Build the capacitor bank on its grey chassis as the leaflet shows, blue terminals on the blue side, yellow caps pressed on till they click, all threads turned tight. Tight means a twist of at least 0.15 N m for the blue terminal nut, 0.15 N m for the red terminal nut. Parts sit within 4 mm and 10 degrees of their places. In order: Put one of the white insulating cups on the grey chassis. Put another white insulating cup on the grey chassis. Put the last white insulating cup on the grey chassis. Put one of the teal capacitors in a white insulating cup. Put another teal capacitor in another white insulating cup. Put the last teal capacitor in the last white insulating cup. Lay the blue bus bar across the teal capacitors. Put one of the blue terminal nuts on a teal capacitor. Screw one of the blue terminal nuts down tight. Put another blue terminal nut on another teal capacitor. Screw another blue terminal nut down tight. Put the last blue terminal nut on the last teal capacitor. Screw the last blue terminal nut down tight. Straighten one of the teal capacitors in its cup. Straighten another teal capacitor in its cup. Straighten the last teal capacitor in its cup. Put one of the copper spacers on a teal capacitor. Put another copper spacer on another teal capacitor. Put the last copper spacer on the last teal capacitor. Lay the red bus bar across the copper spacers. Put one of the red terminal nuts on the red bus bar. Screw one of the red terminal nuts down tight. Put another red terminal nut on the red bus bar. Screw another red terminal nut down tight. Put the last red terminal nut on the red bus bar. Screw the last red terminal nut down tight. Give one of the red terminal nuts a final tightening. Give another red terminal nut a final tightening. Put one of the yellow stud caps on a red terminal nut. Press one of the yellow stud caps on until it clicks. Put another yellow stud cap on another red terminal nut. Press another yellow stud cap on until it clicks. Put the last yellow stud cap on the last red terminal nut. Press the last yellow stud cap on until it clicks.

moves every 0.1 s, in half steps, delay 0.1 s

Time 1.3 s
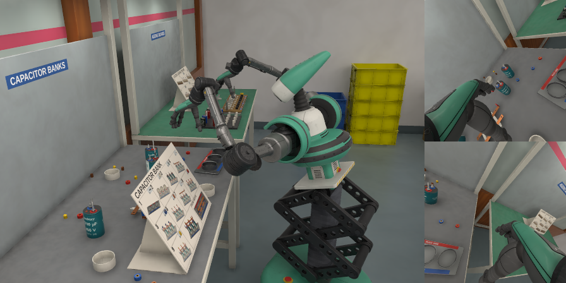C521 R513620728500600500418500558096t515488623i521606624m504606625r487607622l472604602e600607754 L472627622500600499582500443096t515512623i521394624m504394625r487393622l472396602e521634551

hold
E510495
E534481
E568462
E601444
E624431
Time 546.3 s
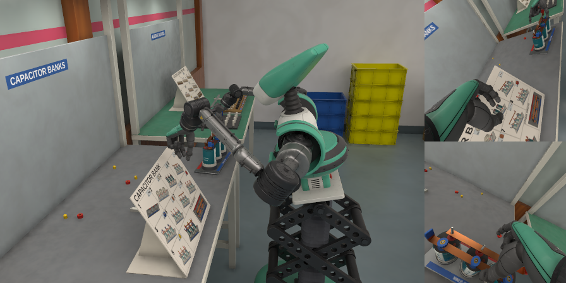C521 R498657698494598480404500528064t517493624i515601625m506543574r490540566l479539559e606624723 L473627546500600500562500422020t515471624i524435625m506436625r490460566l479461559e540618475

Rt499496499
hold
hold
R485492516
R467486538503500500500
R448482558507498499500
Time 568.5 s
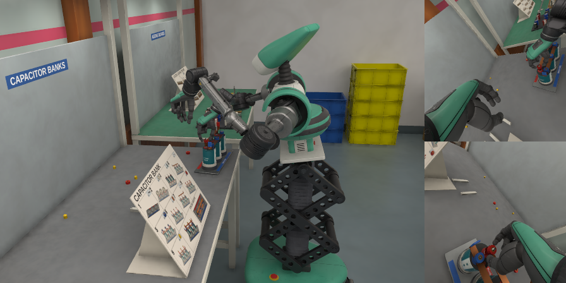C521 R490659670500600500403500475013t515526624i515567626m507543570r490539562l478539556e536637755 L471615608500600500564500423020t515471624i524435625m506436625r490460566l479461559e535613541

Rm500501503r500500502l501500502
Rm500500502r500500502
Rm500500502l500500502
Rm499500502r500501501
Rr500501501
Rm500501501r500501501
R502498499
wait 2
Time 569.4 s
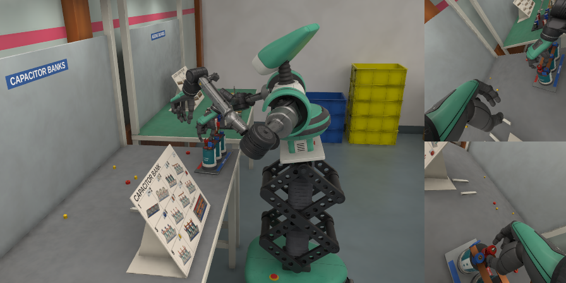C521 R490659670500600500403500475014t515526624i515568626m506544574r490540566l478539560e536637755 L471615608500600500564500423020t515471624i524435625m506436625r490460566l479461559e535613541

hold
R500500500t500502501i500496500
Rt500503501i500495500
Rt500504500i500494500
Rt499505500i500494500
Rt500505500i500499500
Rt500503499i501495498
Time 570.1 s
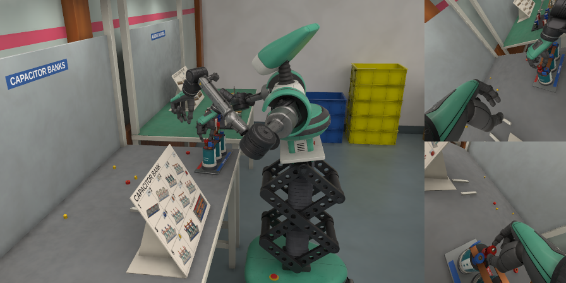C521 R490659670500600500403500475009t515529625i515563626m507544575r490540566l478539560e536637755 L471615608500600500564500423020t515471624i524435625m506436625r490460566l479461559e535613541

Rt501507498i502490497m500500498r500500499l500500498
Rt501510497i502486496m500500497r500500497l501500497
Rt501511497m500500497
Rm500500497r500500497l501501497
Rm500500497r500500497
Rm500500497l500501498
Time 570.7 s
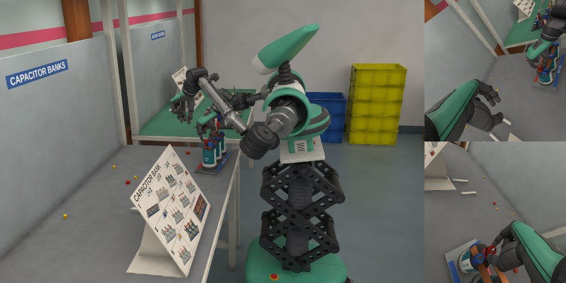C521 R490659670500600500403500475007t516531625i516562626m507544571r490540562l479540556e536637755 L471615608500600500564500423020t515471624i524435625m506436625r490460566l479461559e535613541

Rm500500497r500500497l500500498
hold
Rm500500497r500501497l500501498
hold
Rm500500497l500501498
Rm500500497r500501499
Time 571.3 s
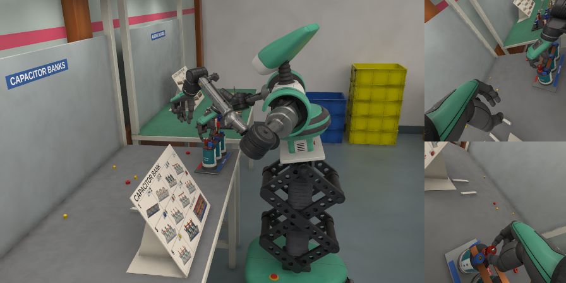C521 R490659670500600500403500475007t516531625i516562626m507544566r490541557l478541552e536637755 L471615608500600500564500423020t515471624i524435625m506436625r490460566l479461559e535613541

hold
hold
Rm500501499r499501499l500501500
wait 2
Rt501509498i502491498m500500501r500500501
Rt500498500i500502500m500499502r500499502l500499501
Rt499495500i500505500m500499503r500499503l500499502
Rt495496500i504503500l501499502
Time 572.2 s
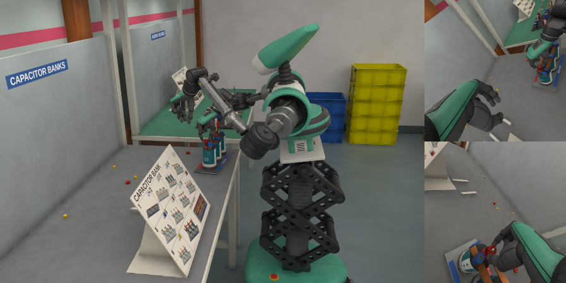C521 R490659670500600500403500475009t516530625i516563626m507545563r490542557l478542551e536637755 L471615608500600500564500423020t515471624i524435625m506436625r490460566l479461559e535613541

Rt490500500i510500500m500500502r500500502l501500502
Rt487505500i512495500m500500502r500500502
Rt489507500i510494500m500500502l500500501
Rt497508500i503492499
Rt505511499i497490498m500500501r500500501l500499501
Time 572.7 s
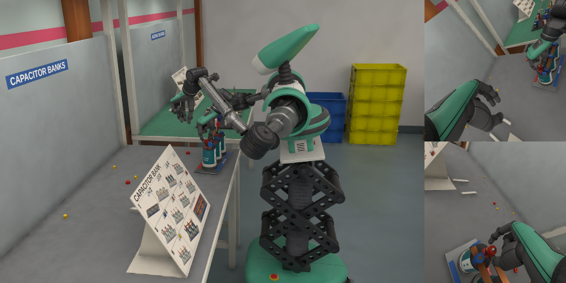C521 R490659670500600500403500475005t501532625i530561626m507544567r490541561l478541554e536637755 L471615608500600500564500423020t515471624i524435625m506436625r490460566l479461559e535613541

Rt510512498i493487496m500500501
Rt511508499i494491497
Rt511507499i495492497m500500501l501500501
Rr500500501
Rt511509498i496491497
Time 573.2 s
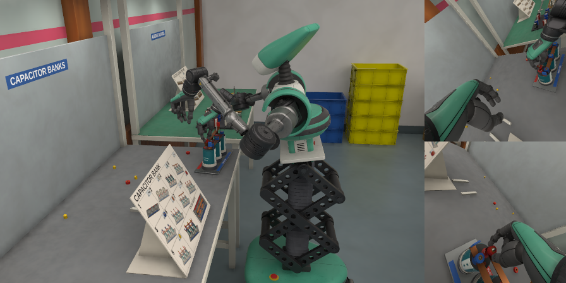C521 R490659670500600500403500475001t505534625i526557626m507544569r490541562l478540556e536637755 L471615608500600500564500423020t515471624i524435625m506436625r490460566l479461559e535613541

Rt511510497i495491496
Rt512510497i494491496
Rt511511496i494489495
Rt510513496i496488496
Rt508514496
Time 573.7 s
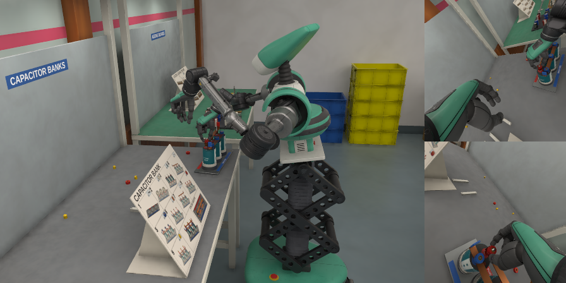C521 R490659670500600500403500475006t512531625i519561626m507544569r490541562l479540556e536637755 L471615608500600500564500423020t515471624i524435625m506436625r490460566l479461559e535613541

Rt503500500i499501500
Rt502497500i499503500
Rt501496499i499504499m500500501
Rt498497499i501503499
Rt491499500i507501500
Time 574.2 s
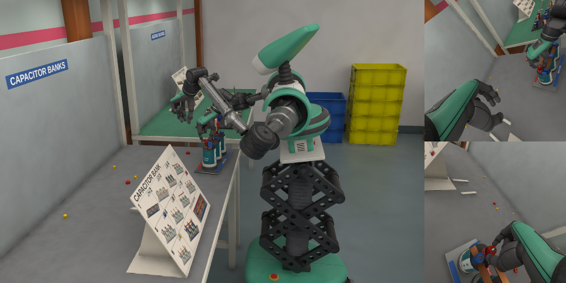C521 R490659670500600500403500475011t517528625i515565626m507544569r490541562l479540556e536637755 L471615608500600500564500423020t515471624i524435625m506436625r490460566l479461559e535613541

Rt486503500i512497500
Rt487507500i513494500
Rt493508500i507493500
Rt502510500i500491499
Rt508512499i494488497
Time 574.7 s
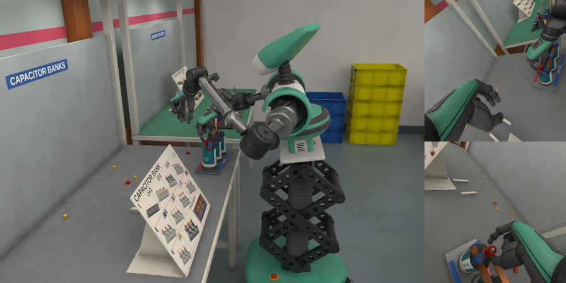C521 R490659670500600500403500475003t501533625i530560626m507544570r490541562l479540556e536637755 L471615608500600500564500423020t515471624i524435625m506436625r490460566l479461559e535613541

Rt510512498i494488496
Rt511507499i495492497
hold
Rt512507498i495492497
Rt511509497i494491496
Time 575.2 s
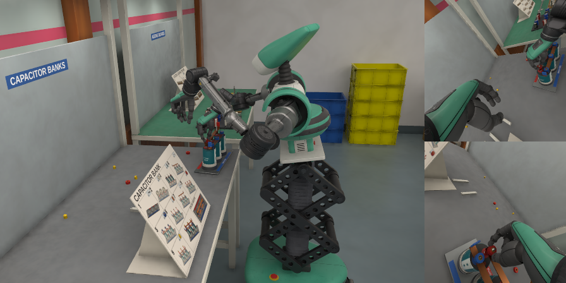C521 R490659670500600500403500475001t505534625i526557626m507544570r490541562l479540556e536637755 L471615608500600500564500423020t515471624i524435625m506436625r490460566l479461559e535613541

Rt511510497i494491496
Rt511511496i495490496
Rt510512496i496489496
Rt509513496
Rt507514496
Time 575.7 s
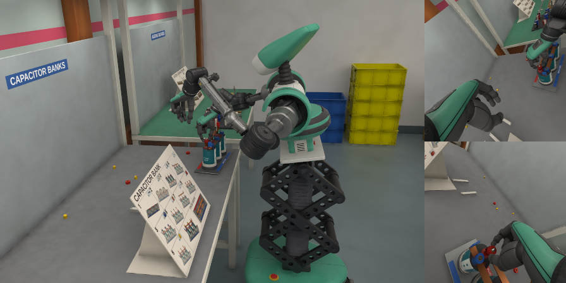C521 R490659670500600500403500475007t514530625i517561626m507544570r490541562l479540556e536637755 L471615608500600500564500423020t515471624i524435625m506436625r490460566l479461559e535613541

Rt502499500i499502500
Rt501496499i499505500
Rt500496500i500504500
Rt494498500i505502500
Rt488501500i511498500
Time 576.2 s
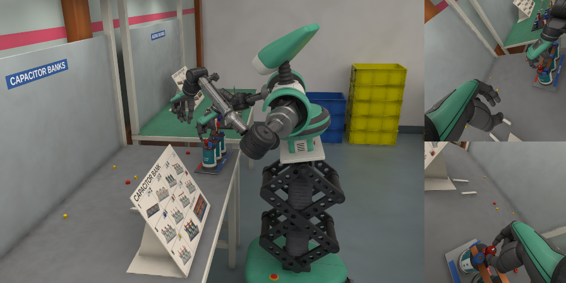C521 R490659670500600500403500475013t516527625i515566626m507544570r490541562l479540556e536637755 L471615608500600500564500423020t515471624i524435625m506436625r490460566l479461559e535613541

Rt486506500i513495500
Rt490507500i509493500
Rt498509500i502492499
Rt506511499i496489498
Rt510512498i494488496
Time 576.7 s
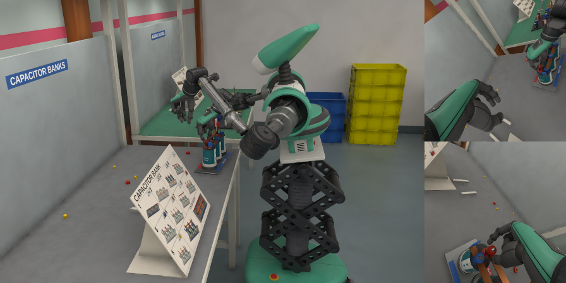C521 R490659670500600500403500475001t502535625i529557626m507544570r490541562l479540556e536637755 L471615608500600500564500423020t515471624i524435625m506436625r490460566l479461559e535613541

Rt511508499i495491497
Ri495492497
Rt511507499i495492497
Rt511509497i495492496
Rt512510497i495491496
